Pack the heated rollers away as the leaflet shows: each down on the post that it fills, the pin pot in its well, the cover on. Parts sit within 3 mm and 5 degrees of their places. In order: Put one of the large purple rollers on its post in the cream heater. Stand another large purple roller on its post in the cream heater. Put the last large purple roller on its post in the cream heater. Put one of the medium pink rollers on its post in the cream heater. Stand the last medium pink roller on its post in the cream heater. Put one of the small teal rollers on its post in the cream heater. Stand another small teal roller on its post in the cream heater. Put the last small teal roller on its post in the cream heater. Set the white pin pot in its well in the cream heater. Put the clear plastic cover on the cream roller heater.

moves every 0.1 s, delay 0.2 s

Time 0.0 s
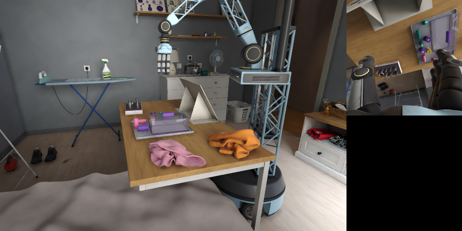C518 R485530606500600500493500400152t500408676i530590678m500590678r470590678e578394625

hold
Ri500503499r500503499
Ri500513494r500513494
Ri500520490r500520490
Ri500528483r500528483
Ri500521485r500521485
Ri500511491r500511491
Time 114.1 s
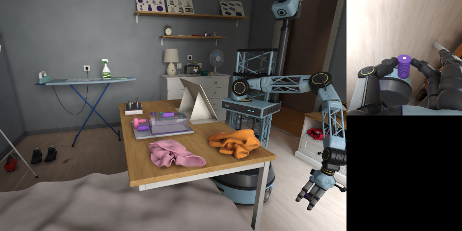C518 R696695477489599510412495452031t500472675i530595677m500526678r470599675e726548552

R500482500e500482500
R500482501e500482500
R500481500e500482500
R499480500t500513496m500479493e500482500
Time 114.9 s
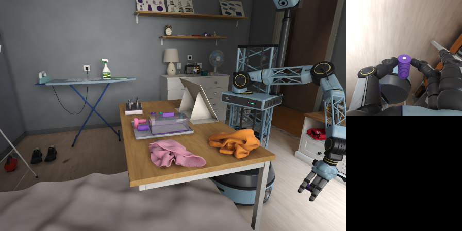C518 R696680477489599510412495452031t500472675i530595677m500526678r470599675e726533552

R500483500e500484499
R500480500e500481499
R500477500e500478500
R500477500e500478500
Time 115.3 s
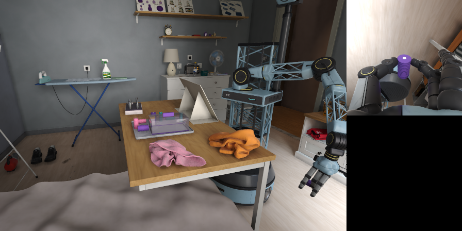C518 R696673477489599510412495452031t500472675i530595677m500526678r470599675e726526552

R500479500e500480500
R500480500e500480500
R500479500e500480500
R499479500e500480500
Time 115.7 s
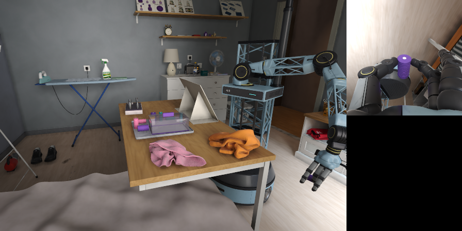C518 R696665477489599510412495452031t500472675i530595677m500526678r470599675e726518552

R500480500e500481500
R500482501e500482500
R500483501e500483500
R500486500e500485499
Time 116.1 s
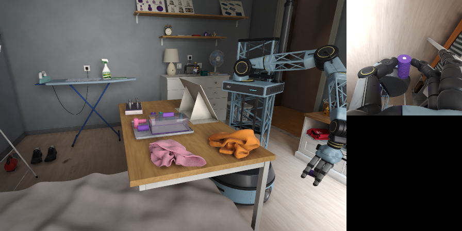C518 R696657477489599510412495452031t500472675i530595677m500526678r470599675e726510552

R500489500e500489499
R500493500e500493499
hold
hold
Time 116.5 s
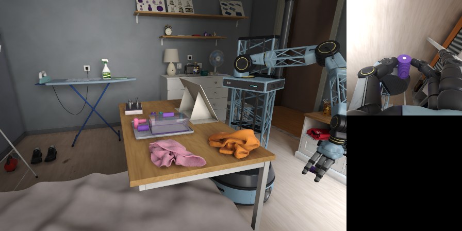C518 R696652477489599510412495452031t500472675i530595677m500526678r470599675e726504551

hold
hold
hold
R500497500e500497500
R500491500e500491500
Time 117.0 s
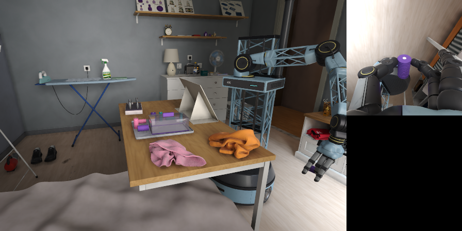C518 R696651477489599510412495452031t500472675i530595677m500526678r470599675e726503551

R500482500e500483500
R499474500e500476501
R499472500e500474501
R500476501e500477500
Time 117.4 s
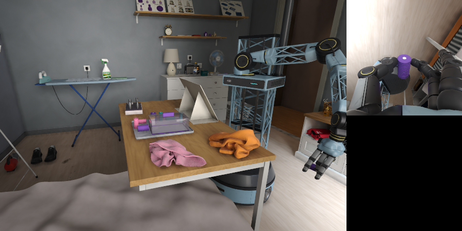C518 R696648477489599510412495452031t500472675i530595677m500526678r470599675e726500551

R500477501e500477500
R500478500e500478500
R500476500e500478500
R500480500e500481500
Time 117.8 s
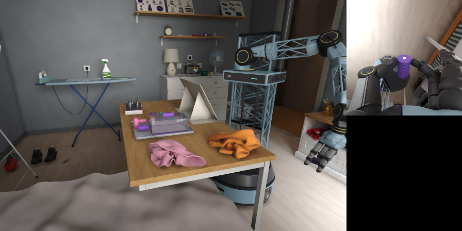C518 R696637477489599510412495452031t500472675i530595677m500526678r470599675e726490552

R500486500e500486499
hold
hold
hold
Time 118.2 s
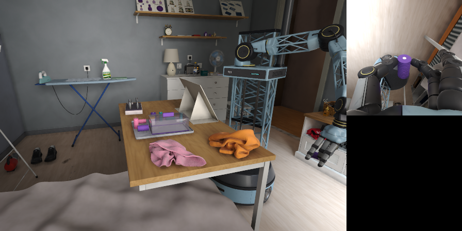C518 R696630477489599510412495452031t500472675i530595677m500526678r470599675e726482551

hold
hold
hold
Re493493494
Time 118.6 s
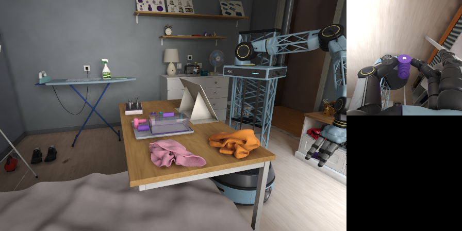C518 R696630477489599510412495452031t500472675i530595677m500526678r470599675e726482551

Re484484488
R499499500e477479483
Re476481483
Re476481485
Re477484486
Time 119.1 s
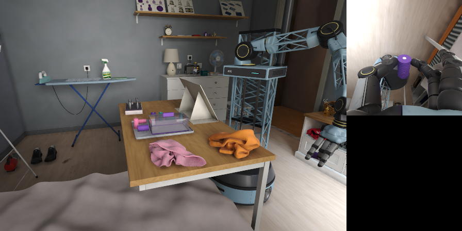C518 R696630477489599510412495452031t500472675i530595677m500526678r470599675e721477547

Re476485486
Re476487486
Re476488487
Re477491487
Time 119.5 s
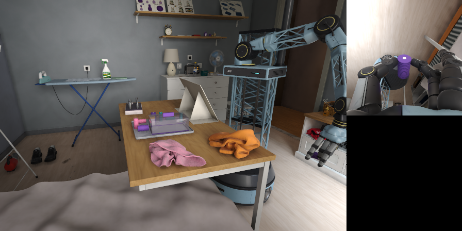C518 R696630477489599510412495452031t500472675i530595677m500526678r470599675e712470541

Re476490488
Re477493488
R500499500
hold
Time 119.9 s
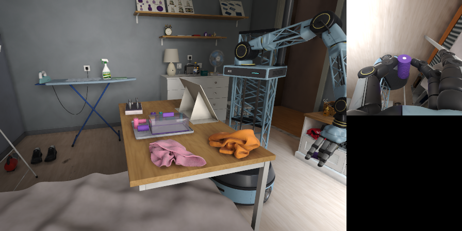C518 R696630477489599510412494452031t500472675i530595677m500526678r470599675e703466536

hold
hold
hold
R495494499500501499500e501496502
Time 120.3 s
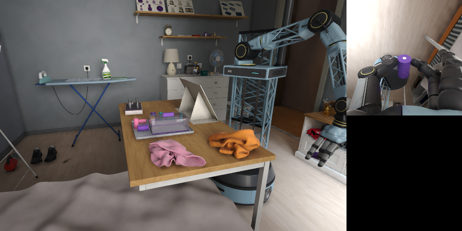C518 R696630477489599510412495452031t500472675i530595677m500526678r470599675e699465535

R490487498500502499500e503492504
R483477496500503499500e503485507
R477471496500504499500e502481508
R469463494499505498500e501477510
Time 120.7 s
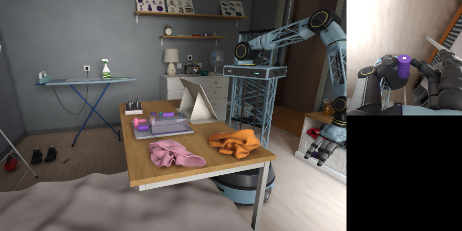C518 R694628477490599510412495453031t500472675i530595677m500526678r470599675e700464535

R463458494499507497500e494472508
R459456495499508497500
R457457496499508497500
R456459498499508497500
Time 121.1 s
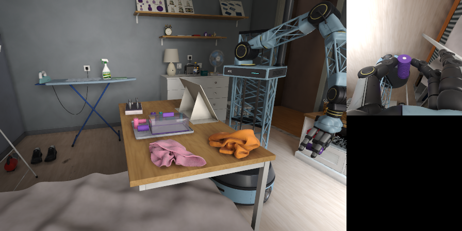C518 R683614475493599509408498460031t500472675i530595677m500526678r470599675e699455539

R456460499499509497500
R455462500499510497500
R453463501499511497500
R451465502498511497500
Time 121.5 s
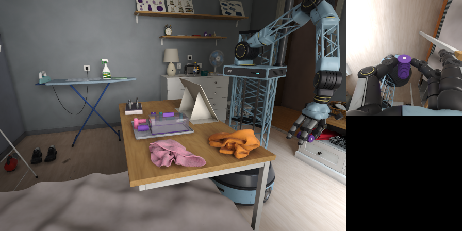C518 R667598473499600507404501471031t500472675i530595677m500526678r470599675e687440539

R451465504498511497500
R450467506497512496500
R450468507497513496500
R448471508497513497500
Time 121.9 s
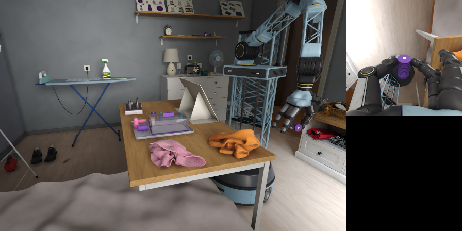C518 R648584473504600504401505486031t500472675i530595677m500526678r470599675e674428541

R448472509497513497500
R448474511496513497500
R447475512495514497500e470480513
R447476514495515498500
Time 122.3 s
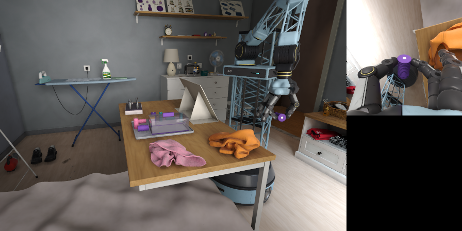C518 R628572476509600498401509503031t500472675i530595677m500526678r470599675e660418545

R447477514495515498500
R446480516495515499500
R445481517494515499500
R447483519494515500500
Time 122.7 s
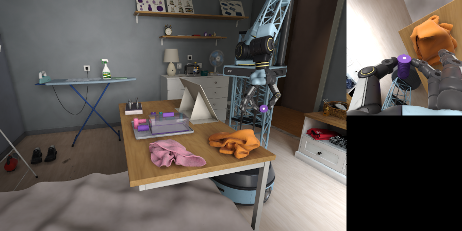C518 R609563479512599490403513520031t500472675i530595677m500526678r470599675e647410550

R447483519494516500500
R447485521493516501500
R447486521493517502500e478489515
R447488523493517503500e480490514
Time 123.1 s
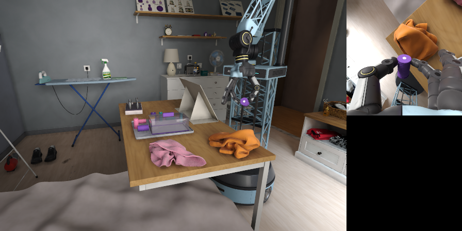C518 R588556486510597480409517538031t500472675i530595677m500526678r470599675e636404557

R448489523494517503500e481491514
R448491525494517504500e479492515
R447491526494517505500e480493515
R449493527494517506500e481493514
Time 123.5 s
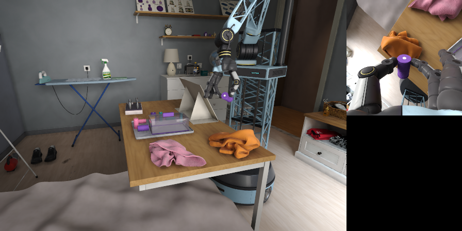C518 R564550494501595468422520559031t500472675i530595677m500526678r470599675e627400562

R449493526494517506500e481494513
R450495528494518507500e481495512
R450496529495518507500e481497511
R453498529496517508500e482499509
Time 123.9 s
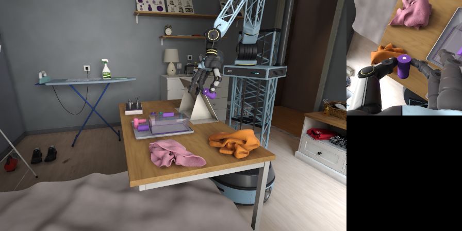C518 R542547504486591462436521574031t500472675i530595677m500526678r470599675e618397568

R456499527496516508500e486501505
R464499523497513507500
R473499518498510506500
R485499509499506504500
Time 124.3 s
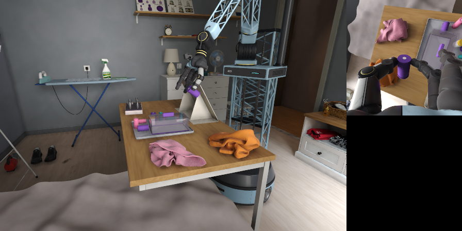C518 R522546515469586461453522586031t500472675i530595677m500526678r470599675e611396571

R495500503
hold
hold
hold
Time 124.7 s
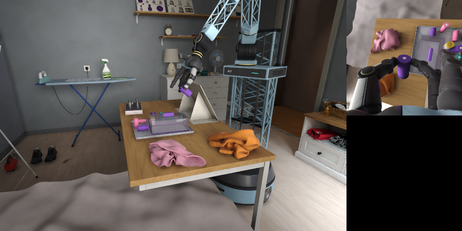C518 R515546519460584462460521589031t500472675i530595677m500526678r470599675e610398570

hold
R494501502502499500500
R487502505504498501500
R475504511507497502500
